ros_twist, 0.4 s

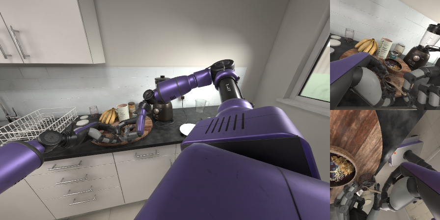R 691 -401 116, 57 77 -28, -57 13 -81, 0, tips 30 71 195, 33 93 198, 12 79 110, -17 75 98, -39 74 89. L 761 -417 71, -48 -67 -56, -81 58 0, 74, tips 26 -30 218, 42 -132 219, 11 -129 219, -17 -75 98, -39 -74 89. Camera 110 -77 570, 50 -76 -41, -83 -55 1

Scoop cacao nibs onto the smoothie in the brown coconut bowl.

right_twist: {linear: {x: -0.029, y: 0.016, z: 0.017}, angular: {x: -0.26, y: -0.56, z: 0.00}}
right_gripper: {position: 0.000}
right_thumb: {thumb_x: 0.000, thumb_y: 0.000, thumb_z: 0.000}
right_index: {index_x: 0.000, index_y: 0.000, index_z: 0.000}
right_middle: {middle_x: 0.000, middle_y: 0.000, middle_z: 0.000}
right_ring: {ring_x: 0.000, ring_y: 0.000, ring_z: 0.000}
right_little: {little_x: 0.000, little_y: 0.000, little_z: 0.000}
left_twist: {linear: {x: 0.000, y: 0.000, z: 0.000}, angular: {x: 0.00, y: 0.00, z: 0.00}}
left_gripper: {position: 0.059}
left_thumb: {thumb_x: 0.000, thumb_y: 0.000, thumb_z: 0.000}
left_index: {index_x: 0.000, index_y: 0.000, index_z: 0.000}
left_middle: {middle_x: 0.000, middle_y: 0.000, middle_z: 0.000}
left_ring: {ring_x: 0.000, ring_y: 0.000, ring_z: 0.000}
left_little: {little_x: 0.000, little_y: 0.000, little_z: 0.000}
